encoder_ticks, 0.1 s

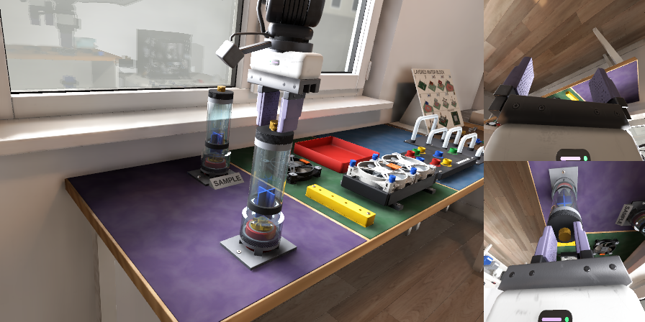R joints -26 -7 -6 111 -9 -85 41, 223 -163 233, 0 0 -100, -61 -79 0, 30. L joints 20 -5 -4 72 -3 -93 6, 522 165 284, 0 0 -100, 0 -100 0, 94. Torso joints 717. Base. Camera 752 -178 360, -93 -6 -36, -10 99 10
1747,1974,1975,3306,1947,1083,2520,30,2276,1989,1999,2870,2009,994,2112,94,717,0,0,2048

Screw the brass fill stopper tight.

1770,2090,1879,3305,2014,1071,2322,30,2276,1989,1999,2869,2009,995,2112,94,717,0,0,2048
